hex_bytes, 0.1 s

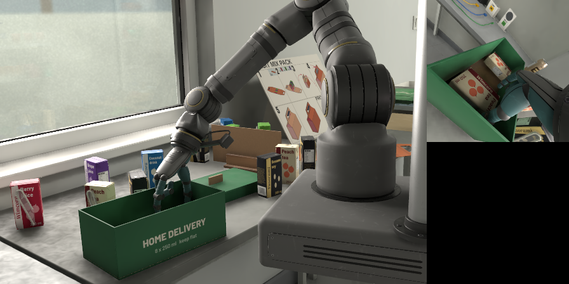R -97 350 964, 0 100 0, -73 0 -69, 43, tips 13 1 105, 12 77 105, 5 36 57. Base. Camera 408, -1 23 97, 100 4 0

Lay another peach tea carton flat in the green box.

7FB7E77188017EF847769800800800800800800800800800800800800
